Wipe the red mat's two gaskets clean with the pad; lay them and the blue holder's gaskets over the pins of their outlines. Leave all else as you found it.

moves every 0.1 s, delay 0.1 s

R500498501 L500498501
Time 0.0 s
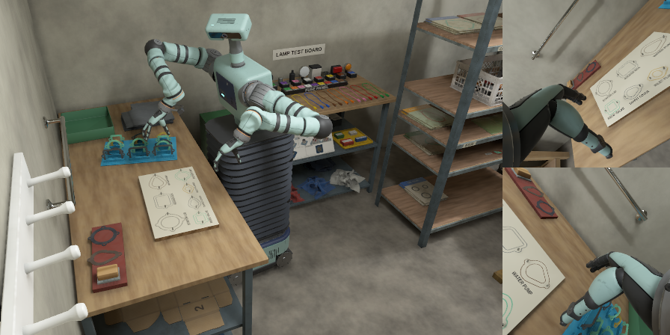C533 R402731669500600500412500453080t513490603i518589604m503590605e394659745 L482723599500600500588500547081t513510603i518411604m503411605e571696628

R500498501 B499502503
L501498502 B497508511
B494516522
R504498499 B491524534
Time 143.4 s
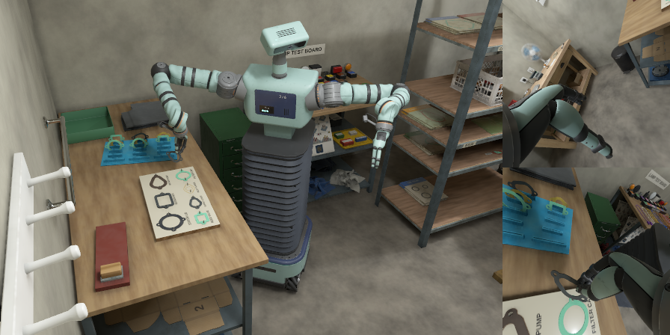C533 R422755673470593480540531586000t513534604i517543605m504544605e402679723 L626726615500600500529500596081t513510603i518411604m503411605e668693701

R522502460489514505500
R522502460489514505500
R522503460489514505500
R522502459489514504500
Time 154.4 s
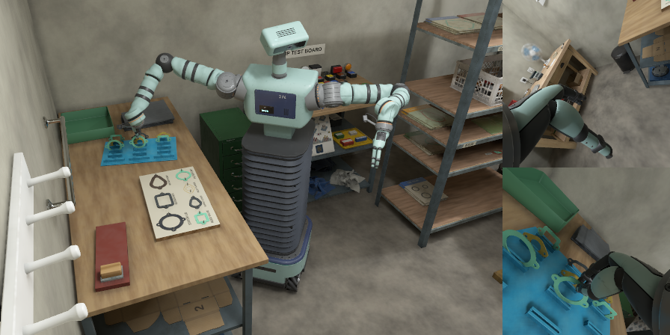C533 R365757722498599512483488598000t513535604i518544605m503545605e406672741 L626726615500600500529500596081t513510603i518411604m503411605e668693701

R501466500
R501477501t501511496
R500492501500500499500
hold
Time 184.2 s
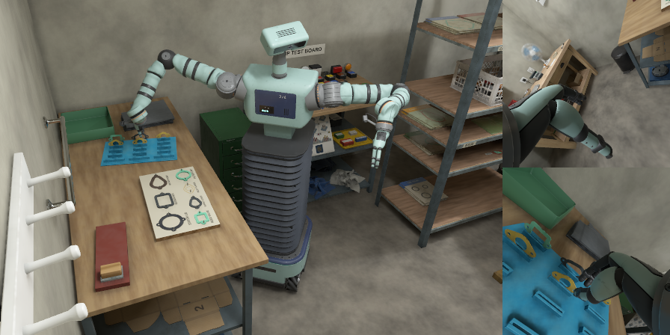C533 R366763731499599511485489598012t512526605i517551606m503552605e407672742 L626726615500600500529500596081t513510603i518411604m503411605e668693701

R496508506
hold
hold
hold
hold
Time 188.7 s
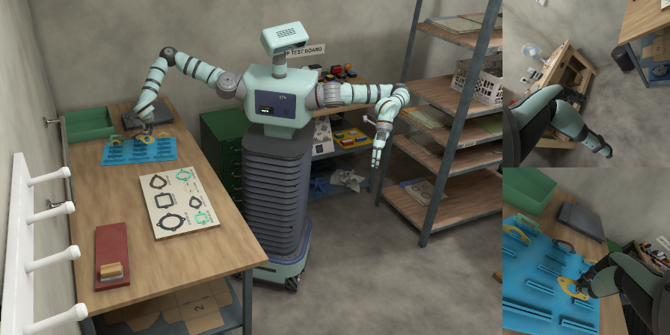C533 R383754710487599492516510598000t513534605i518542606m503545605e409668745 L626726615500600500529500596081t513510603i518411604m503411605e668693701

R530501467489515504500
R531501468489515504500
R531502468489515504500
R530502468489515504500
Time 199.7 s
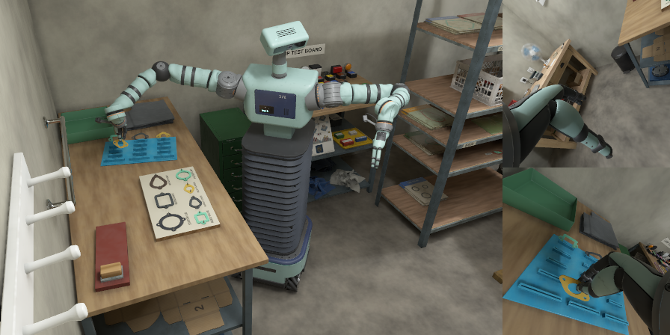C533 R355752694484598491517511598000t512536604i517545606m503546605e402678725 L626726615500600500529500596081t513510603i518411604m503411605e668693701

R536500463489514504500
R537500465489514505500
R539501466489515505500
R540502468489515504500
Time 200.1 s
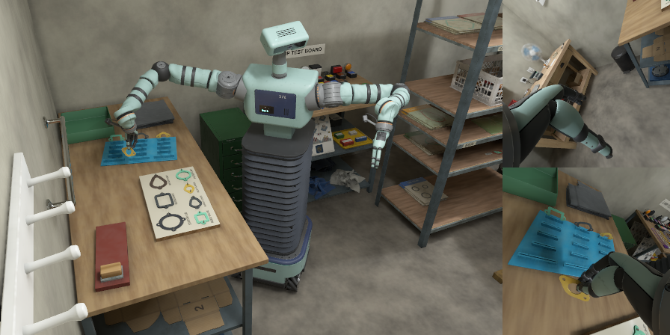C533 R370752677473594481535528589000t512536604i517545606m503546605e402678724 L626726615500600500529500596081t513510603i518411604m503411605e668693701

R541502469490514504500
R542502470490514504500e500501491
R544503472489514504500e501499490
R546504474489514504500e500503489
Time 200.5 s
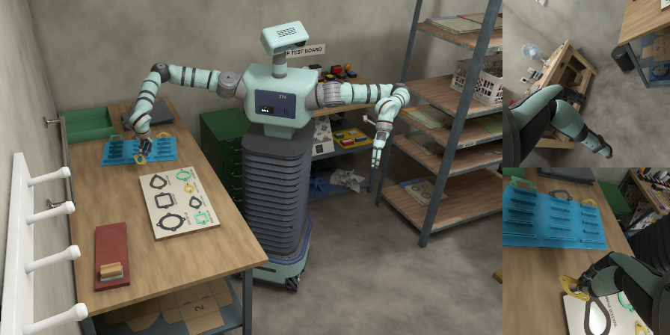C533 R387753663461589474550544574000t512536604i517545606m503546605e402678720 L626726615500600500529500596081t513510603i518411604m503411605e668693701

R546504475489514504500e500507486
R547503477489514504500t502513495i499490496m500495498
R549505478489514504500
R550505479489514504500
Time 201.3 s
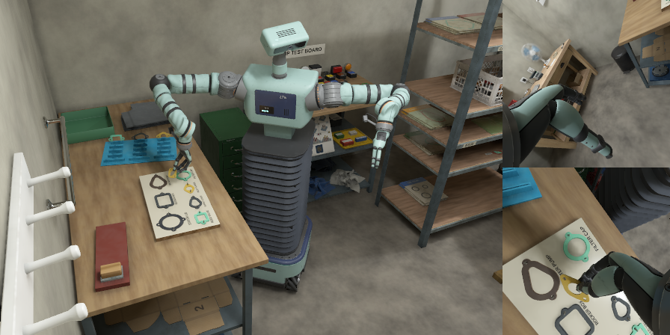C533 R426758643437573471564569534000t513536604i516545606m503545605e404687703 L626726615500600500529500596081t513510603i518411604m503411605e668693701

R534516490494508502500
R521518495496505501500
R509516498
R503509500
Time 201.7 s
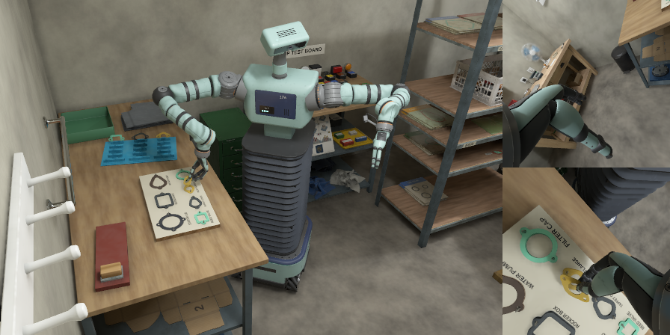C533 R441766638430567474564574519000t513536604i516545606m503545605e408696690 L626726615500600500529500596081t513510603i518411604m503411605e668693701

hold
hold
hold
hold
hold
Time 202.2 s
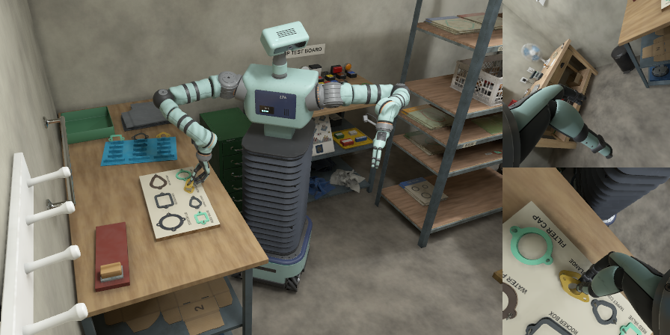C533 R442767638431567473564574519000t513536604i516545606m503545605e408697690 L626726615500600500529500596081t513510603i518411604m503411605e668693701

R498499501
hold
hold
hold
R499500500502499501500
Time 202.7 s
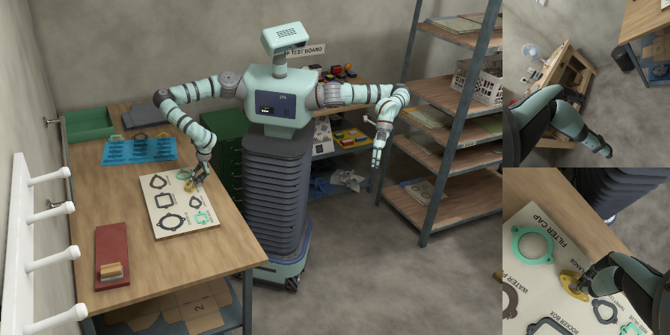C533 R441767638431567473564574519000t513536604i516545606m503545605e408697690 L626726615500600500529500596081t513510603i518411604m503411605e668693701

R499503500504498502500
R500507500
R500509501
R500510502
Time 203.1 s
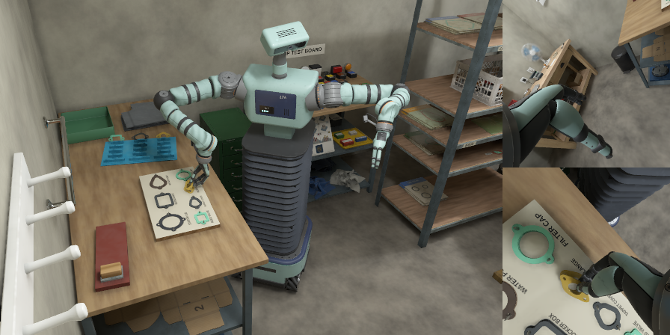C533 R441771637430567475563574523000t513536604i516545606m503545605e409698688 L626726615500600500529500596081t513510603i518411604m503411605e668693701

R501508502t501512495i500489495
R501504501
R500501501
hold
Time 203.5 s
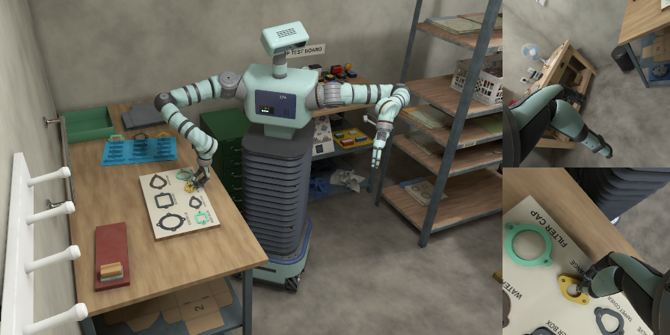C533 R442773638430567475563574523000t512535604i516544605m503545605e410700688 L626726615500600500529500596081t513510603i518411604m503411605e668693701

hold
Rt500496500i500503501m500504500
Rt501498499i499503500
Rt501498499i499503500
Rt501497499i499503500m500504500
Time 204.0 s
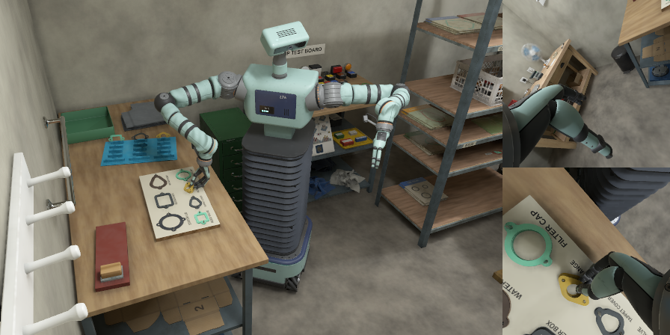C533 R442773638430567474563574523000t512533604i516546606m503546604e410700688 L626726615500600500529500596081t513510603i518411604m503411605e668693701

Rt501494500i500502500m500505501
Rt499494501i501500500m500506502
Rt498496501m500507503
Rt498499501
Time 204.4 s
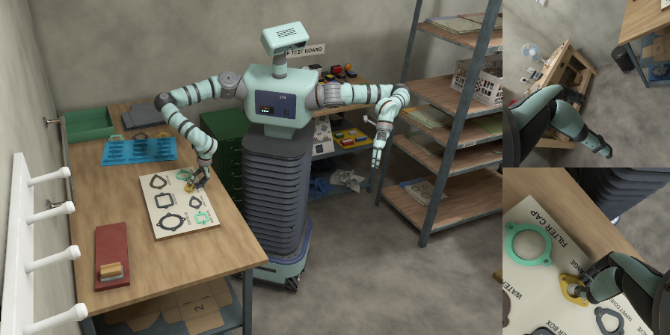C533 R441773638430567474563574523007t513528604i516548605m503546603e410700688 L626726615500600500529500596081t513510603i518411604m503411605e668693701

Rm499507503
hold
Rm498507503
hold
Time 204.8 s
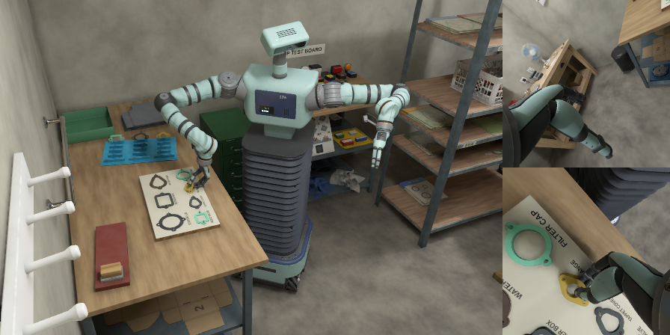C533 R441773638430567475563574523007t511527605i516548605m503547604e410700688 L626726615500600500529500596081t513510603i518411604m503411605e668693701

Rm499507503
hold
Rm500507502
Rm501507502
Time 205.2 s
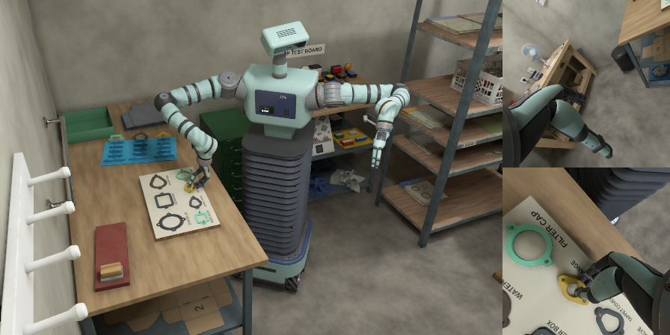C533 R441773638430567475563574523007t511527605i516548605m503547605e410700688 L626726615500600500529500596081t513510603i518411604m503411605e668693701

R501500501t501500500i501504500m500504500
R503498502m501505501e502497496
R507495504m500506501
R511488505m500507502
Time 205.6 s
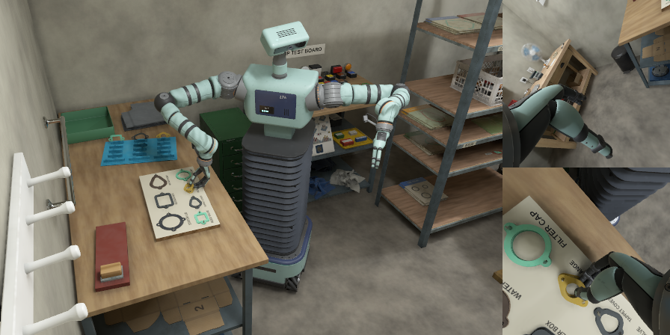C533 R442772638430567475563574523009t512528605i517551605m504549604e410699687 L626726615500600500529500596081t513510603i518411604m503411605e668693701

R510481508501499500500
R495474516503496499500m500500499
R478472524505493497500m500498500
R467478529507490495500
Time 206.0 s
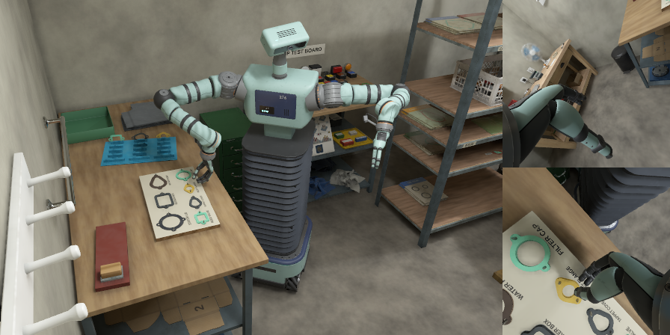C533 R443764643432569474563573528012t512528605i517552605m503553605e407692693 L626726615500600500529500596081t513510603i518411604m503411605e668693701

R462486532509487495500m500499500
R462492532510486495500
R465494532511487495500
R467495533511487495500
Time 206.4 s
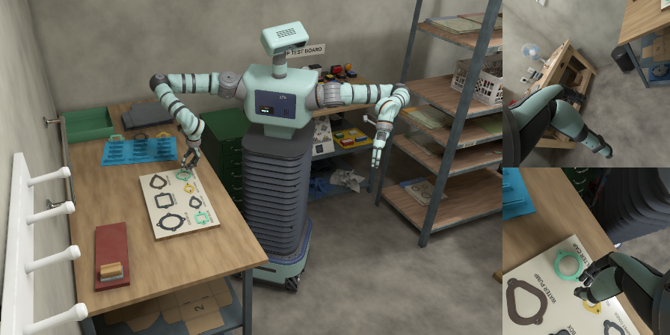C533 R428759657444577471561562549011t512528605i517552605m503552605e402683713 L626726615500600500529500596081t513510603i518411604m503411605e668693701

R468495534510487495500
R470495536510487495500
R472496536510486495500
R473496536510486495500
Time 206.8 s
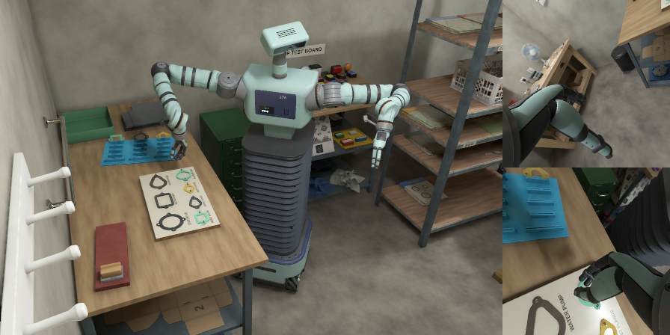C533 R417757670455585473555550567011t512528605i517552605m503552605e403678725 L626726615500600500529500596081t513510603i518411604m503411605e668693701

R475497537510487495500
R477497538510487495500
R478497539510486495500
R480498539510486495500
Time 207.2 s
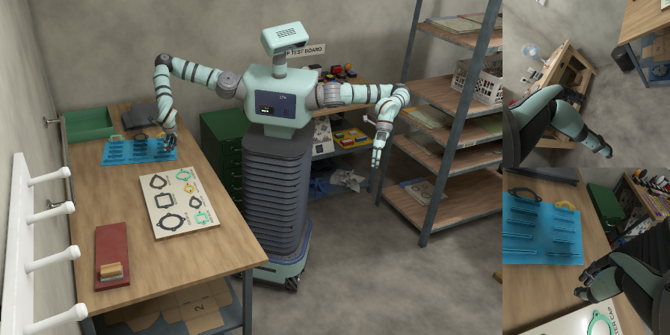C533 R405757689470593479541533585011t512528605i517552605m503552605e406671740 L626726615500600500529500596081t513510603i518411604m503411605e668693701

R482499540510486496500
R483499541510486496500
R485499541510487495500
R487499542510487495500
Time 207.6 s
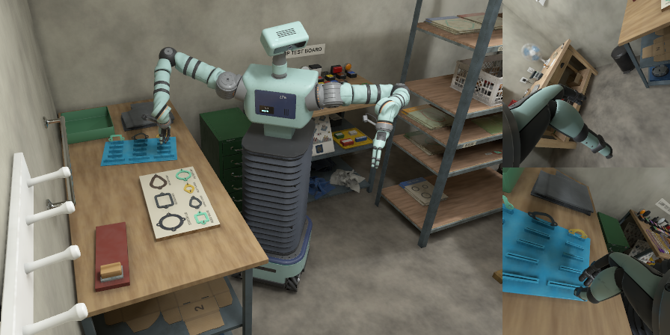C533 R398757707481597487524517596011t512528605i517552605m503552605e410667747 L626726615500600500529500596081t513510603i518411604m503411605e668693701

R488499543510486495500e509492516
R490500545510486495500
R492501545510487495500
R493503544510487495500
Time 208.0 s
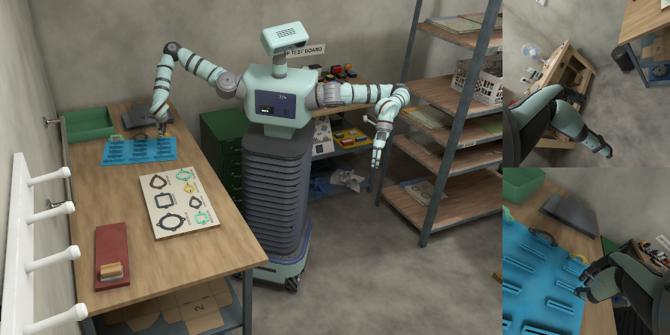C533 R394757727491600499504502600011t512528605i517552605m503552605e415662753 L626726615500600500529500596081t513510603i518411604m503411605e668693701

R494505542509487496500
R496509538507490496500
R497512532506492497500
R497513521
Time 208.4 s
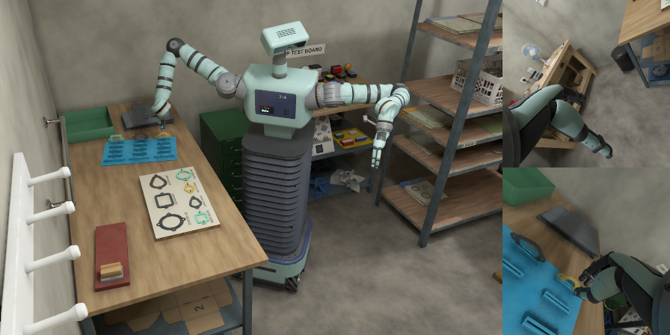C533 R392761745498600510487490599011t512528605i517552605m503552605e416660754 L626726615500600500529500596081t513510603i518411604m503411605e668693701

R498513510501498500500
R499508504
hold
hold
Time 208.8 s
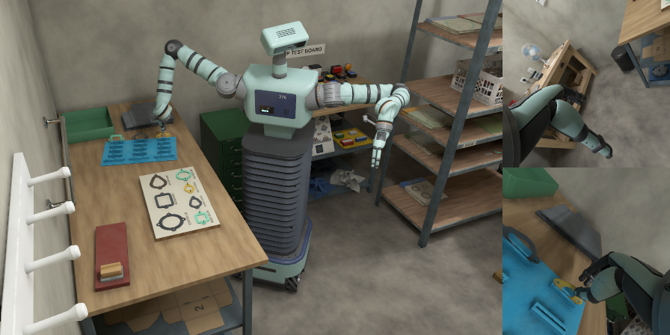C533 R391766749498599512483488598011t512528605i517552605m503552605e414662753 L626726615500600500529500596081t513510603i518411604m503411605e668693701

hold
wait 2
R501499500
hold
hold
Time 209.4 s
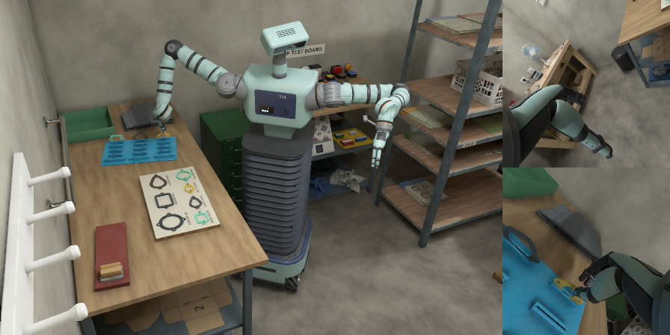C533 R392766749498599512483488598011t512528605i517552605m503552605e414662753 L626726615500600500529500596081t513510603i518411604m503411605e668693701

hold
R499505500t500506500i500494500m500495500
R498510500500499500500
R499507500t500506500i500494500m500495500
Rt500506500i500494500m500495500
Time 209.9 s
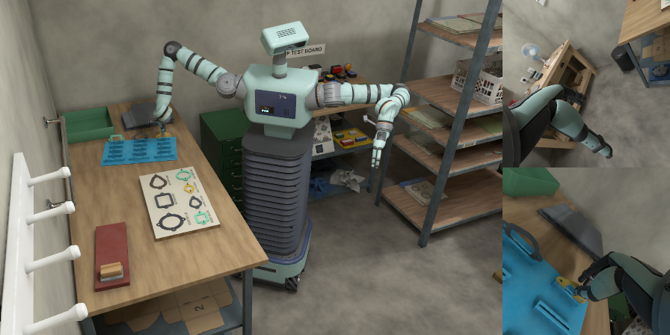C533 R391769749498599512482488598003t512532605i517547606m503548605e413664751 L626726615500600500529500596081t513510603i518411604m503411605e668693701

R500498501500500500500i500495500m500495500
Rt501503499i500497499m500499500
Rt501508496i500495497m500499498
Rt502514494i500493496m500498497
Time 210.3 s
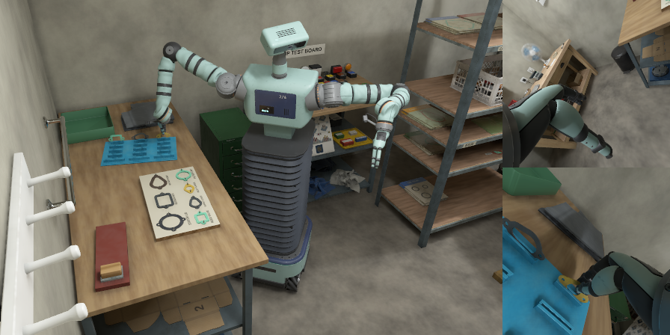C533 R391769749498599512482488598000t512533605i517543606m503545606e413664751 L626726615500600500529500596081t513510603i518411604m503411605e668693701

R500494501t502516493i499493496m500497498
R500489501t502516494i499492496m500497499e505496508
R501483501i499491496m500496499
R501477501t501514495
